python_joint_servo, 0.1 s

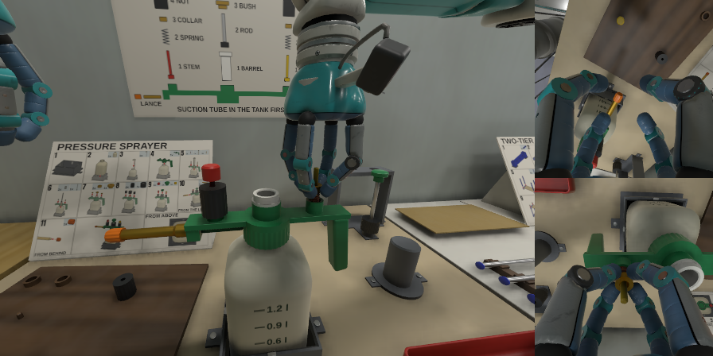R joints 93 62 -77 129 -79 83 -124, 338 -176 246, -1 0 -100, 87 50 0, 14, tips 0 -13 124, 13 0 124, 0 15 124, -14 0 124. L joints 127 50 -108 109 -55 68 124, 399 123 314, 0 0 -100, 56 83 0, 44, tips 0 29 123, 28 0 123, 0 -28 123, -28 0 123. Torso joints 433. Base. Head -23 17. Camera 163 -37 321, 88 -38 -30, -39 -92 0
right.servo_j([1.614, 1.078, -1.340, 2.253, -1.378, 1.448, -2.166])
right.gripper.move(0.014)
right.move_thumb(0.000, -0.013, 0.124)
right.move_index(0.013, 0.000, 0.124)
right.move_middle(0.000, 0.015, 0.124)
right.move_ring(-0.014, 0.000, 0.124)
left.servo_j([2.213, 0.881, -1.878, 1.895, -0.958, 1.188, 2.159])
left.gripper.move(0.044)
left.move_thumb(0.000, 0.029, 0.123)
left.move_index(0.028, 0.000, 0.123)
left.move_middle(0.000, -0.028, 0.123)
left.move_ring(-0.028, 0.000, 0.123)
torso.move(0.433)
base.move(0.000, 0.000, 0.000)
head.move(-0.404, 0.300)

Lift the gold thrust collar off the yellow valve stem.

right.servo_j([1.614, 1.078, -1.340, 2.253, -1.380, 1.447, -2.165])
right.gripper.move(0.000)
right.move_thumb(0.000, -0.005, 0.119)
right.move_index(0.002, 0.000, 0.117)
right.move_middle(0.000, 0.003, 0.118)
right.move_ring(-0.002, 0.000, 0.118)
left.move_thumb(0.000, 0.028, 0.123)
left.move_middle(0.000, -0.029, 0.123)
left.move_ring(-0.029, 0.000, 0.123)
base.move(0.000, 0.000, -0.001)
head.move(-0.401, 0.300)
